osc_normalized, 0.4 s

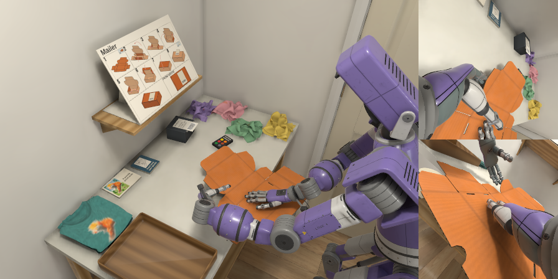R 388 44 743, 17 5 -98, 95 27 18, 35, tips 55 104 74, 27 148 92, 4 159 94, -18 149 92. L 584 151 869, -19 -97 -18, -75 2 66, 96, tips 15 12 123, 21 -108 123, 4 -106 125, -12 -107 122. Base. Camera 143 932 1875, 41 -65 -64, -85 -53 1

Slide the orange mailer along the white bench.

[0.000, 0.000, 0.000, 0.000, 0.000, 0.000, 0.62, 0.000, 0.000, 0.000, -0.002, -0.028, 0.028, 0.001, -0.029, 0.034, -0.002, -0.007, 0.007, -0.093, 0.035, 0.018, 0.104, -0.312, -0.296, -1.00, 0.000, 0.000, 0.000, 0.000, 0.006, 0.001, 0.000, 0.000, 0.000, 0.000, 0.000, 0.000, 0.000, 0.000, 0.000]
